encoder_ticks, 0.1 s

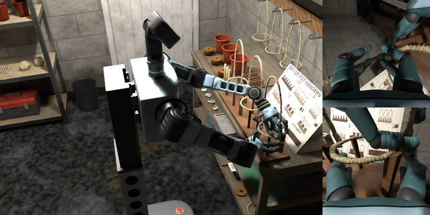R joints 62 15 -123 77 -41 -66 -135, 576 -8 836, 95 31 -9, 31 -95 -1, 112, tips 19 -70 129, 19 68 130, -19 66 131, -19 -69 130. L joints 51 17 -59 70 82 -45 -41, 593 -61 906, 28 -76 -59, -21 55 -81, 19, tips 19 18 131, 19 -18 131, -19 -18 131, -19 17 131. Torso joints 721. Base. Camera -98 -1105 1931, 12 80 -59, 98 -19 -7
2752,2223,652,2926,1582,1299,507,112,19,-70,129,19,68,130,-19,66,131,-19,-69,130,2626,2242,1376,2841,2976,1537,1584,19,19,18,131,19,-18,131,-19,-18,131,-19,17,131,721,0,0,2048

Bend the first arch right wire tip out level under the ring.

2759,2225,650,2933,1585,1300,492,112,19,-70,130,19,69,130,-19,66,131,-19,-71,129,2616,2241,1377,2831,2983,1545,1563,31,19,29,133,19,-18,131,-19,-18,132,-19,27,132,720,0,0,2048
